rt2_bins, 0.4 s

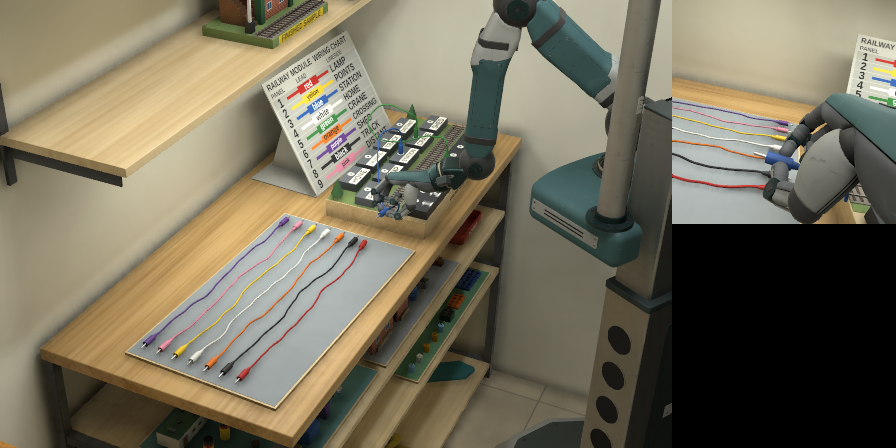R 385 375 927, 5 58 -82, 94 25 24, 1, tips 18 34 106, 19 56 108, 7 44 64. Base. Camera -1199 1541 2102, 71 -47 -52, -55 -84 0

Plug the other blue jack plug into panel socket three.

0 149 91 175 61 75 171 255 128 130 127 129 126 127 128 128 128 128 128 128
